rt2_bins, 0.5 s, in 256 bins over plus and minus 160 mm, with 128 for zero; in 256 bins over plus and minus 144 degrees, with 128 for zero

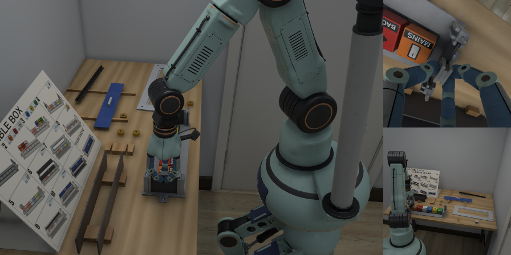R 342 126 880, 0 2 -100, 2 100 2, 10, tips 0 -20 148, 7 6 147, -7 6 147. Base. Camera 281 896 1620, -1 -80 -59, -100 -3 6

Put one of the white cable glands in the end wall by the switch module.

0 127 128 122 128 128 128 255 128 128 128 128 128 128 128 128 128 128 128 128
